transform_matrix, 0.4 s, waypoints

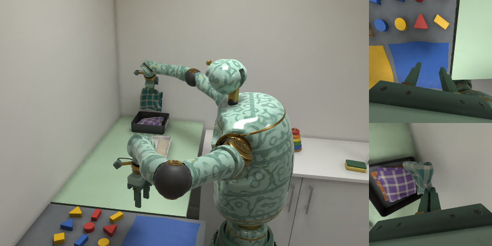R 596 -680 221, 3 -55 -83, 4 -83 55, 3. L 399 266 139, 0 0 -100, -24 -97 0, 46. Base. Camera 128 1188 857, 13 -91 -40, -99 -15 3
right matrix: 0.999 0.037 0.030 0.596 0.047 -0.833 -0.552 -0.680 0.004 0.552 -0.834 0.221; gripper: 0.003
left matrix: 0.970 -0.243 0.003 0.399 -0.243 -0.970 0.003 0.266 0.003 -0.004 -1.000 0.139; gripper: 0.046
base: 0.000 0.000 0.000

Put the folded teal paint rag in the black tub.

right matrix: 0.999 0.034 0.017 0.591 0.038 -0.843 -0.536 -0.683 -0.003 0.536 -0.844 0.179; gripper: 0.001
left matrix: 0.970 -0.243 0.004 0.399 -0.243 -0.970 0.003 0.267 0.003 -0.004 -1.000 0.138
